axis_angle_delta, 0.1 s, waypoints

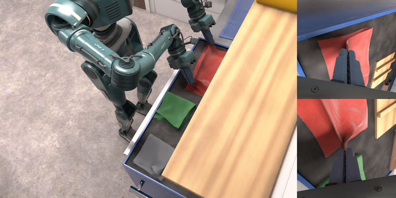R 466 -86 441, 56 -28 -78, 80 -4 59, 2. L 456 135 439, 56 -16 -81, 77 -27 58, 2. Base. Camera 736 -675 1417, -34 39 -86, 86 49 -12

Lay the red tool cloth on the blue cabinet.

right position: -1.4 0.0 -2.4; rotation: -0.38 0.92 -0.14 0.3; gripper: 0.0
left position: -1.4 0.1 -2.5; rotation: -0.19 0.96 0.20 0.6; gripper: 0.5
